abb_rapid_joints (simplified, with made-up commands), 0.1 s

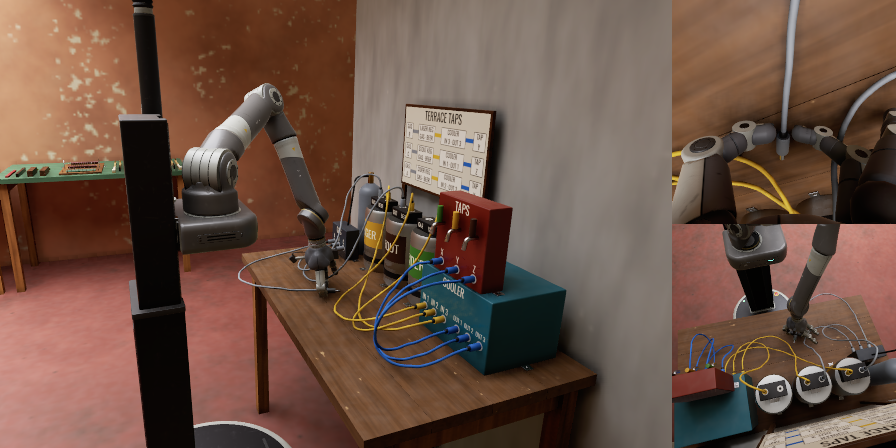R joints -54 60 -29 124 -59 -23 49, 455 160 5, 16 -1 -99, 46 88 7, 18, tips 0 -22 157, 30 125 157, 0 20 160, -30 125 156. Torso joints 849. Base. Camera -150 -1258 696, 40 87 -28, 91 -41 2
MoveAbsJ [-53.7,60.4,-28.8,124.4,-59.3,-23.3,48.7], v10, fine, tool0;
g_MoveTo 18.5;
Set_thumb [0.0,-21.9,157.4];
Set_index [30.3,124.5,156.9];
Set_middle [0.0,19.9,159.9];
Set_ring [-30.3,124.5,156.5];
Set_torso [848.7];
Set_base [0.0,0.0,0.0];

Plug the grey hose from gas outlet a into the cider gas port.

MoveAbsJ [-54.1,60.5,-28.8,124.6,-58.4,-23.5,48.4], v20, fine, tool0;
g_MoveTo 12.1;
Set_thumb [0.0,-17.9,157.4];
Set_index [30.3,124.7,156.7];
Set_middle [0.0,14.9,159.9];
Set_ring [-30.3,124.6,156.4];
